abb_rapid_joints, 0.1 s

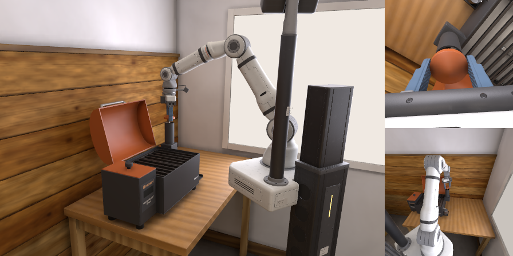R joints -34 28 89 -1 64 139, 529 319 337, 0 -1 -100, -97 24 0, 54. Torso joints 503. Base. Camera -799 897 631, 86 -46 -23, -47 -88 2
MoveAbsJ [-34.4,27.7,88.5,-0.7,64.1,138.6], vmax, fine, tool0;
g_MoveTo 54.4;
Set_torso [502.6];
Set_base [0.0,0.0,0.0];

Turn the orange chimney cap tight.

MoveAbsJ [-34.4,27.9,88.3,-0.5,64.4,166.6], vmax, fine, tool0;
g_MoveTo 69.4;
